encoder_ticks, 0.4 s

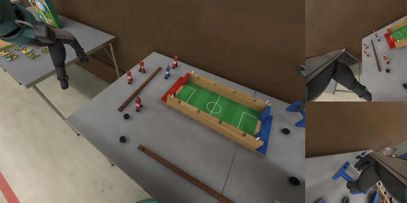R joints 96 58 -108 64 60 -78 107, 536 -597 103, 1 -1 -100, -4 -100 1, 43, tips 15 17 124, 21 75 125, 4 75 125. L joints 86 59 -49 131 70 -103 61, 448 244 319, -3 0 -100, -100 0 3, 96, tips 15 12 123, 21 -106 124, 4 -106 125. Torso joints 267. Base. Camera 160 6 557, 63 5 -77, 8 -100 0
3136,2711,823,2773,2728,1157,3269,43,15,17,124,21,75,125,4,75,125,3028,2716,1491,3539,2850,880,2746,96,15,12,123,21,-106,124,4,-106,125,267,0,0,2048

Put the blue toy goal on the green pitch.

3190,2723,838,2977,2799,905,3567,28,16,37,120,21,62,122,4,67,123,3026,2716,1490,3539,2848,881,2746,96,15,12,123,21,-106,124,4,-106,125,268,0,0,2048
